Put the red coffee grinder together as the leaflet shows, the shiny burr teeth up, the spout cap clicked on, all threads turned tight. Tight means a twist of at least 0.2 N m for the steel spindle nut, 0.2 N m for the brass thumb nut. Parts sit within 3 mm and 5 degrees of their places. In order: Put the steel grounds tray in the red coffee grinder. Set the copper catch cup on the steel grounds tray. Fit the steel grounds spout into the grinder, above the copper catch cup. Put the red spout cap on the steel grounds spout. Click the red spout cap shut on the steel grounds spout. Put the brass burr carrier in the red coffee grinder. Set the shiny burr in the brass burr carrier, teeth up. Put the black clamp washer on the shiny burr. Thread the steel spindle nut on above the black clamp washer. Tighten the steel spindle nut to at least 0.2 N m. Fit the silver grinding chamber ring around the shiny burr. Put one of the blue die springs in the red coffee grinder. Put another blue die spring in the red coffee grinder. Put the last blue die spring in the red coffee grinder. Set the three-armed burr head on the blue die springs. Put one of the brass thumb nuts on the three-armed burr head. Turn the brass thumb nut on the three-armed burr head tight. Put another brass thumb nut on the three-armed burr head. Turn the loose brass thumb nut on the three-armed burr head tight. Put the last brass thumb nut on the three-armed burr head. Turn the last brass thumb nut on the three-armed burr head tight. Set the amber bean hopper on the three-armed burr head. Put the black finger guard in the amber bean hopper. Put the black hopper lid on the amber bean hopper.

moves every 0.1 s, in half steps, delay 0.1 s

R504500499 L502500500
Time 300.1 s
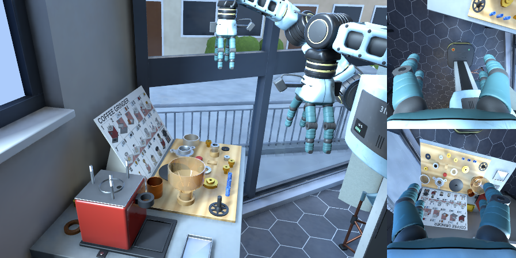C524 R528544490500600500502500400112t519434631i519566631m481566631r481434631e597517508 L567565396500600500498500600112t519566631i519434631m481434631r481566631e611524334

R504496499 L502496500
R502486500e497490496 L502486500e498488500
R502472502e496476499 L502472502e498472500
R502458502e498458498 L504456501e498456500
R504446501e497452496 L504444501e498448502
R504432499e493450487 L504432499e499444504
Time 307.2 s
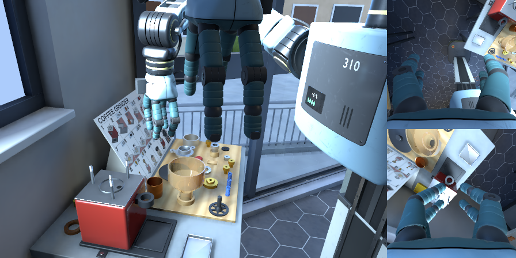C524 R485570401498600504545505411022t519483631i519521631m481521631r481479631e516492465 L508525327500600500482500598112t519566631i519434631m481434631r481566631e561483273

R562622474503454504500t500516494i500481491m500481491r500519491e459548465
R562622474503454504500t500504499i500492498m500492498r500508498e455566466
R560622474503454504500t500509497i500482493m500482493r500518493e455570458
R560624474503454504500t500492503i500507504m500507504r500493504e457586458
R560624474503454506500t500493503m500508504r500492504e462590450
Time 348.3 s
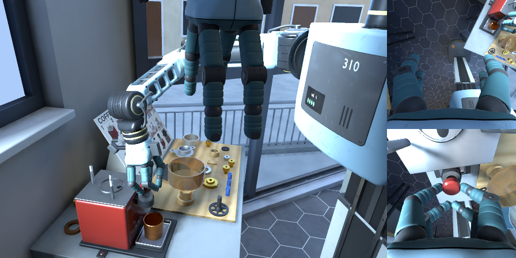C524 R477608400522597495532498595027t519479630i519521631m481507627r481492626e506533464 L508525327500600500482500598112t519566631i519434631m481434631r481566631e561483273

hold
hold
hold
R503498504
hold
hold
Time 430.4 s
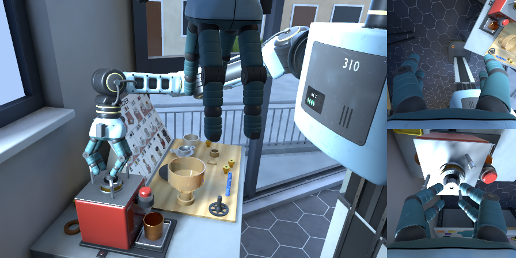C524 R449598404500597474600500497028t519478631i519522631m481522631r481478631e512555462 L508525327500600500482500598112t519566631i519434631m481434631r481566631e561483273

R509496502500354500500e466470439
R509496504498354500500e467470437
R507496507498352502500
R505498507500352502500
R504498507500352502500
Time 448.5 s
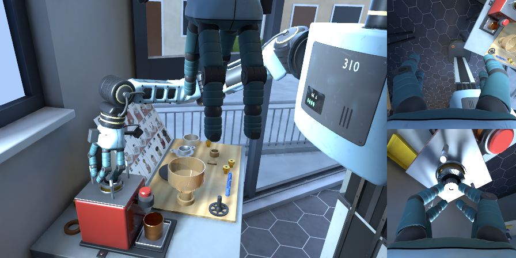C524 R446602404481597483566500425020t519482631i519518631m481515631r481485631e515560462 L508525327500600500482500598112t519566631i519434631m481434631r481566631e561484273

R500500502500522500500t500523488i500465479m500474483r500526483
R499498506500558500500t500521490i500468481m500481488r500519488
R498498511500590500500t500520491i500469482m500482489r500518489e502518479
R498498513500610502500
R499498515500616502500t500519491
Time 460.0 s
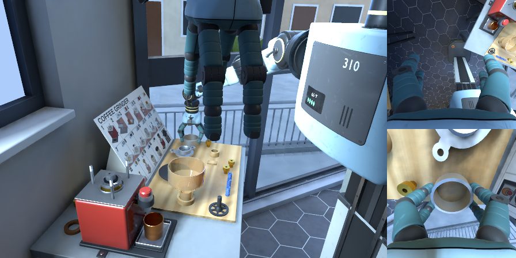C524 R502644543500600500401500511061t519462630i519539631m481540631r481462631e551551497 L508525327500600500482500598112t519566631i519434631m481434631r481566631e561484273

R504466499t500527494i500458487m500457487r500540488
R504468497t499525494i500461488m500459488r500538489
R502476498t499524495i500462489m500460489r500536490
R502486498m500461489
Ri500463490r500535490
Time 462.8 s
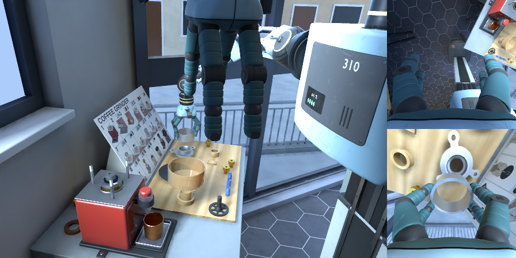C524 R495627523500600500403500477061t519462630i519539631m481540631r481462631e553526503 L508525327500600500482500598112t519566631i519434631m481434631r481566631e561484273

R453438375498436500500i501463489m501461489r501535490
R453438375500436500500i501463489m501461489r501535490
R453438375500438500500i501463489m501461489r501535490
R453440375500438500500i501463490m501461490r501535491
R453442375498438500500i501463490m501461489r501535491
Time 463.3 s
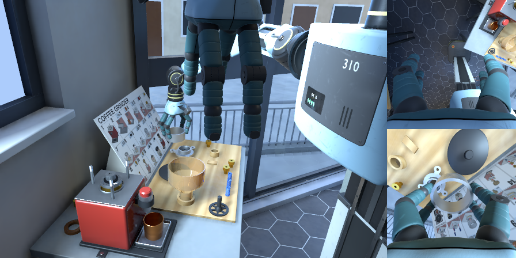C524 R485615497500600500424500435061t519462630i519539631m481540631r481462631e553524503 L508525327500600500482500598112t519566631i519434631m481434631r481566631e561484273

R453444375498438500500i501463490m501461490r501535491
R453446375498438500500i501463489m501461489r501535490e446542482
R453446373500438500500i501463490m501461489r502535491e438542475
R451448373500436500500i502463490m502461489r502535491e426542466
R450450371500436500500i502463490m502461489r502535491e418542457
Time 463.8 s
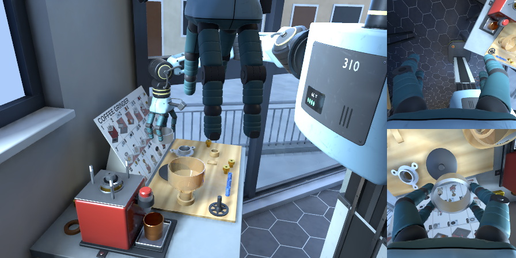C524 R475603471500600500460500408061t519462630i519539631m481540631r481462631e545532500 L508525327500600500482500598112t519566631i519434631m481434631r481566631e561483273

R450452371498438500500i502463490m502461489r502535491
R450454371498438500500i502463490m502461489r502535491
R450456371500438502500i502463490m502461489r502535491
R450460369500438502500i502463490m502461489r502535491
R448464370500446502500i502463490m502461489r502535491e411510410
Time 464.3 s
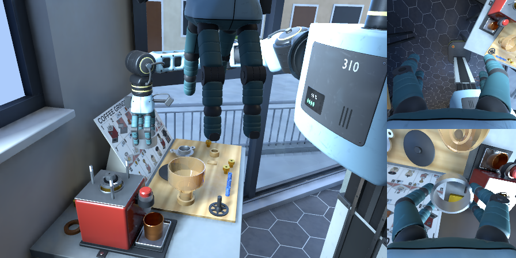C524 R464593444501600500505500400061t519462630i519539631m481540631r481462631e527540489 L508525327500600500482500598112t519566631i519434631m481434631r481566631e561484273

R448468370500462500500i502463490m502461489r502535491
R448474370500478502500i502463490m502461489r502535491
R450488369498490502500i502463490m502461489r502535491
R458514388498496502500i502463490m502461489r502535491
R471550424i502463490m502461489r502535491
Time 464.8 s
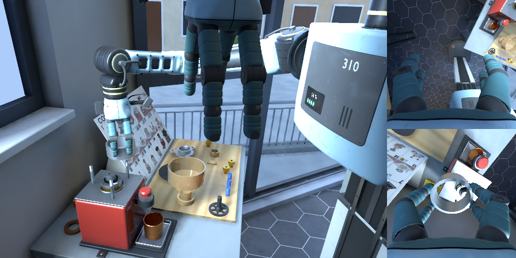C524 R453588416501600500532500405061t519462630i519539631m481540631r481462631e509541467 L508525327500600500482500598112t519566631i519434631m481434631r481566631e561484273

R486574460i502463490m502461489r502535491
R497578486i502463490m502461489r502535491
R502562498i502463490m502461489r502535491
R503538504i502463490m502461489r502535491
Ri502463490m502461489r502535491
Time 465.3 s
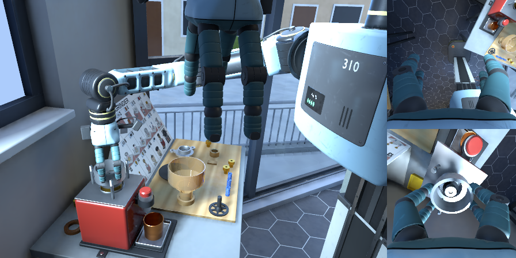C524 R449599406501600500533500406061t519462630i519539631m481540631r481462631e506546457 L508525327500600500482500598112t519566631i519434631m481434631r481566631e561484273

Ri502463490m502461489r502535491
Ri502463490m502462489r502535491
Ri502463490m502462489r502535491
Ri502463490m502462489r502535491
Ri502463490m502462489r502535491
Ri502463490m502462489r502535491
R502498502i502463490m502462489r502535491
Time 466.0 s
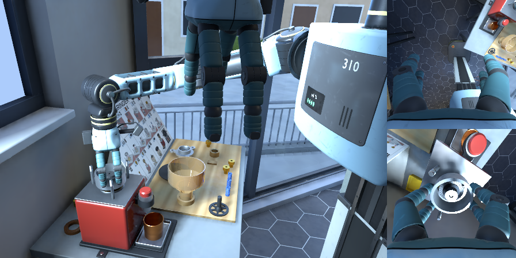C524 R449602406500600500532500405061t519462630i519539631m481540631r481462631e507547457 L508525327500600500482500598112t519566631i519434631m481434631r481566631e561484273

Ri502463490m502462489r502535491
Ri503463490m502462489r503535491
Ri503463490m503462489r503535491
Ri503463490m503462489r503535491
Ri503463490m503462489r503535491
Ri503463490m503462489r503535491
R502500502t499524496i503463490m503462489r503535491
R502502502i503463490m503462489r503535491
R502506502i503463490m503462489r503535491
R502512502i503462489m503460488r503536490
R504516501t499525495i503462489m503460488r503536490
R504518501i503462489m503460488r503537490
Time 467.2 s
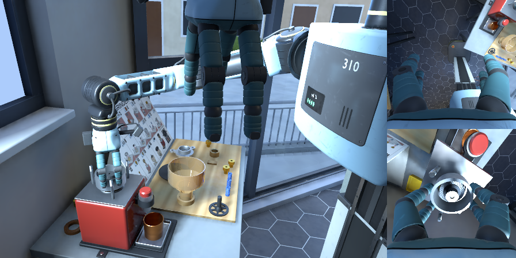C524 R449603407500600500532500405061t519462631i519539631m481540631r481462631e507547457 L508525327500600500482500598112t519566631i519434631m481434631r481566631e561484273

R502512500i503462489m503460488r503537490
Ri503462489m503460488r503536490
Ri503462489m503460488r503536490
Ri503462489m503460488r503536490
Ri503462489m503460488r503536490
Ri503462489m503460488r503536490
Rt500514498i502478496m502477496r502521496
Rt500501500i500498500m500498500r500502500
Rt500498500i500502500m500502500r500498500
Rt500496500i500504500m500504500r500496500
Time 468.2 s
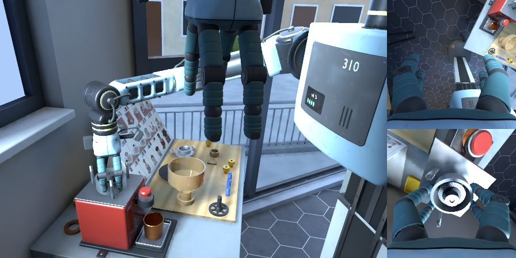C524 R449606406500600500532500405063t519461631i519540631m481541631r481461631e507548457 L508525327500600500482500598112t519566631i519434631m481434631r481566631e561484273

Rt500493500i500506500m500506500r500494500
Ri500506500m500506500r500494500
R502500502i500503500m500502500r500496500
Rt500499500r500499500
Ri500499500
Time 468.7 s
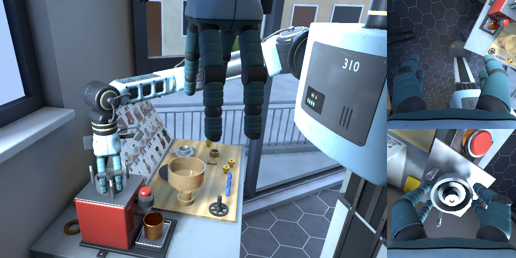C524 R449606407500600500532500405077t519453631i519547631m481547631r481454631e507548457 L508525327500600500482500598112t519566631i519434631m481434631r481566631e561484273

Rm500499500
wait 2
R504470499
R504444501t500507501i500495500m500494500r500506500
R512424510t500513501i500489500m500488500r500512500
R527428521t500512500i500489500m500488500r500512500
R554450544t500511500i500489500m500488500r500512500
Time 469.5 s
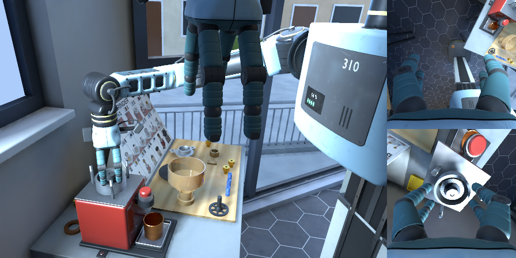C524 R449601407500600500532500405071t519457631i519544631m481544631r481457631e507546459 L508525327500600500482500598112t519566631i519434631m481434631r481566631e561484273

R581478568500498500500t500512500i500488500m500488500r500512500
R601502586500484500500t500511500i500488500m500488500r500512500
R608514593500466500500t500506500i500489500m500495500r500505500
R610520594498440502500t500504500i500494500m500494500r500505500
R610524593496420503500t500504499i500496499m500495499r500505499
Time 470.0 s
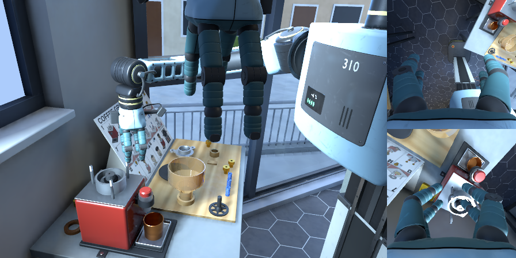C524 R462594419498600499537500407035t519476631i519527631m481526631r481474631e517544478 L508525327500600500482500598112t519566631i519434631m481434631r481566631e561484273

R610528593494406503500t500509497i500489496m500486496r500514496
R612530592494402503500t500500499i500499500m500499500r500501500
R612532592493400504500t500497501m500502501
R612532590492400502500
R611534586492400502500
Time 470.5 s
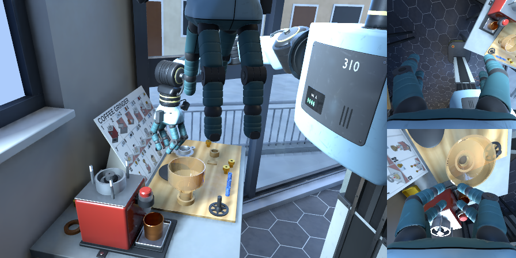C524 R487600440496600494586500450023t519480630i519519630m481519630r481481630e541534499 L508525327500600500482500598112t519566631i519434631m481434631r481566631e561484273

R612536584492400500500r500499500
R614540580492400500500e594424510
R614542573491400498500
R615548565491400496500
R617556554491400496500
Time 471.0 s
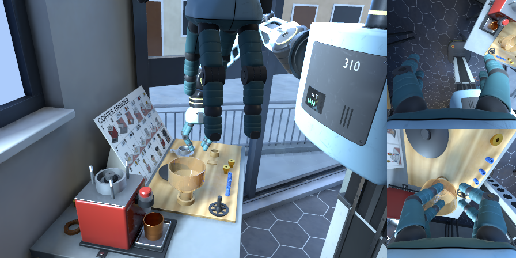C524 R507607457501599488599500513027t519478631i519521631m481521631r481478631e563516504 L508525327500600500482500598112t519566631i519434631m481434631r481566631e561484273

R616566538493402493500
R613574523493406493500
R608582511495428495500
R596586503497456496500
R571578500500480498500
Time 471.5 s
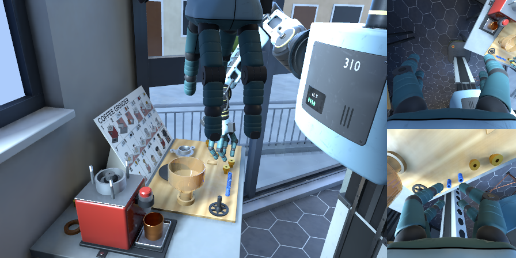C524 R534623467516598487563500578027t519478631i519521631m481521631r481478631e566512503 L508525327500600500482500598112t519566631i519434631m481434631r481566631e561484273

R542566498500492500500
R520542500
hold
hold
hold
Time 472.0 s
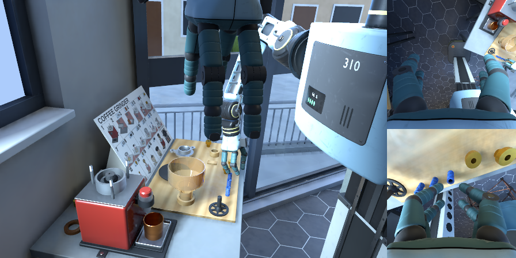C524 R543636467517598488555500583027t519478631i519521631m481521631r481478631e562518504 L508525327500600500482500598112t519566631i519434631m481434631r481566631e561484273

hold
R502498498
R502500498
R502512498
R500526498
R500534498
